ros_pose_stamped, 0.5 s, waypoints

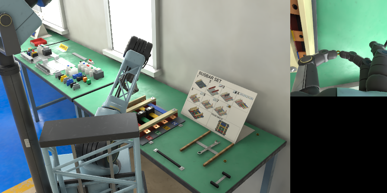R 915 -170 92, 17 14 -98, 76 62 22, 6, tips 0 -16 158, 30 100 173, 0 13 160, -30 100 174. Base. Camera -882 -93 1066, 86 -9 -49, -13 -99 -4
pose: {position: {x: 0.9151, y: -0.1699, z: 0.0918}, orientation: {x: 0.426, y: 0.898, z: 0.099, w: 0.045}}
gripper: {position: 0.0057}
thumb: {thumb_x: 0.0000, thumb_y: -0.0162, thumb_z: 0.1579}
index: {index_x: 0.0303, index_y: 0.0998, index_z: 0.1734}
middle: {middle_x: 0.0000, middle_y: 0.0128, middle_z: 0.1602}
ring: {ring_x: -0.0303, ring_y: 0.1002, ring_z: 0.1737}
base: {forward: 0.0000, left: 0.0000, turn_left: 0.000}

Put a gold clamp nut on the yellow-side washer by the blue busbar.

pose: {position: {x: 0.8583, y: -0.2814, z: 0.1010}, orientation: {x: 0.427, y: 0.898, z: 0.098, w: 0.043}}
gripper: {position: 0.0000}
thumb: {thumb_x: 0.0000, thumb_y: -0.0135, thumb_z: 0.1562}
index: {index_x: 0.0303, index_y: 0.0999, index_z: 0.1733}
middle: {middle_x: 0.0000, middle_y: 0.0078, middle_z: 0.1574}
ring: {ring_x: -0.0303, ring_y: 0.1005, ring_z: 0.1736}
base: {forward: 0.0000, left: 0.0000, turn_left: -0.001}
